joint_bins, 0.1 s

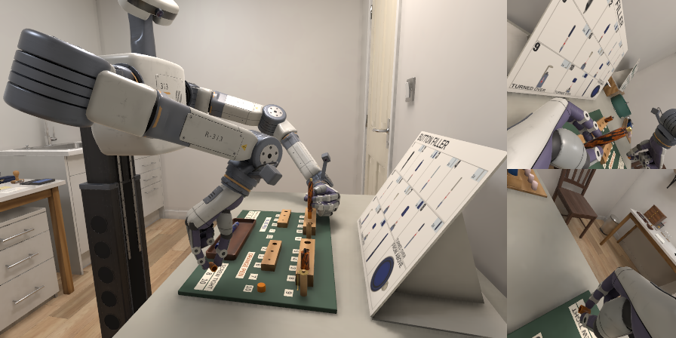R joints 84 60 -108 109 90 -105 -163, 377 -361 858, 0 0 -100, -83 -56 0, 1, tips 16 36 125, 16 58 126, 7 45 65, -10 41 58, -22 41 52. L joints 74 20 -126 60 40 56 139, 550 -41 884, -55 -83 5, -82 55 18, 10, tips 15 -33 124, 24 -57 126, 6 -59 125, -10 -43 55, -22 -42 51. Torso joints 693. Base. Camera 570 -825 1121, -22 96 -18, 97 22 -3

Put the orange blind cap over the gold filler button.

138 121 126 128 139 124 133 1 128 128 128 128 128 128 128 128 128 128 128 128 128 128 128 127 127 128 126 128 129 128 0 128 128 128 128 128 128 128 128 128 128 128 128 128 128 128 130 128 128 128
